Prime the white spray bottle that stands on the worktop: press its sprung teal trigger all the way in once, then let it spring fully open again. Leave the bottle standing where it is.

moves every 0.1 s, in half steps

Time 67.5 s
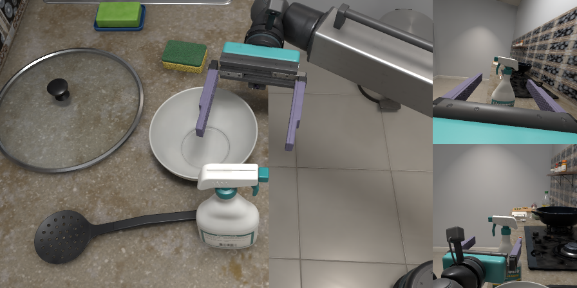C560 R502638335479500402402500521128e537638390

hold
hold
R498500496
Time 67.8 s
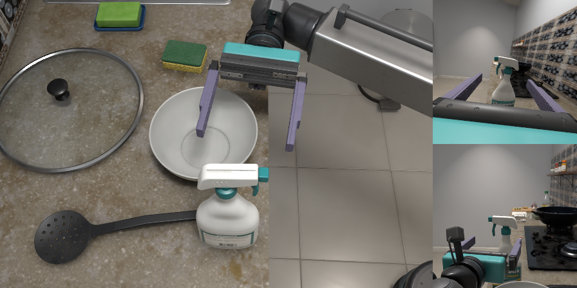C560 R502638335479500402402500521128e538638390

R496500482500498500500
R492500464500494500500
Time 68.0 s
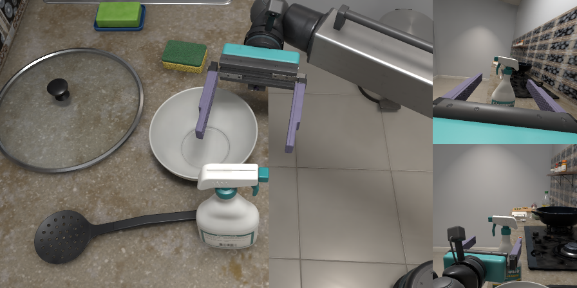C560 R502638334479500402402500521128e537638389

R488502446500492500500
R486504433502490499487
